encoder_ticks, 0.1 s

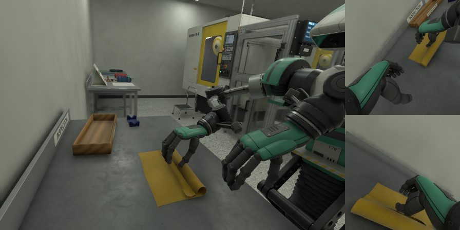R joints 59 55 -71 123 7 -62 83, 540 -119 939, 43 14 -89, 90 -3 43, 30, tips 15 24 125, 21 69 126, 4 70 125, -13 70 121, -28 71 109. L joints 94 54 -84 125 63 -69 51, 459 83 1009, 1 0 -100, -91 41 -1, 66, tips 15 -6 125, 21 -88 126, 4 -88 126, -13 -87 122, -28 -89 109. Torso joints 263. Base. Camera 733 306 1233, -36 -89 -30, -93 35 8
2715,2672,1239,3447,2130,1340,2988,30,15,24,125,21,69,126,4,70,125,-13,70,121,-28,71,109,3114,2661,1094,3473,2764,1261,2629,66,15,-6,125,21,-88,126,4,-88,126,-13,-87,122,-28,-89,109,263,0,0,2048

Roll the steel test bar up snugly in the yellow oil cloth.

2697,2627,1235,3442,2063,1291,3033,31,15,24,124,21,69,126,4,70,125,-13,70,121,-28,72,109,3115,2657,1094,3470,2768,1257,2628,96,15,10,123,21,-103,125,4,-105,125,-13,-102,121,-28,-101,104,263,0,0,2048
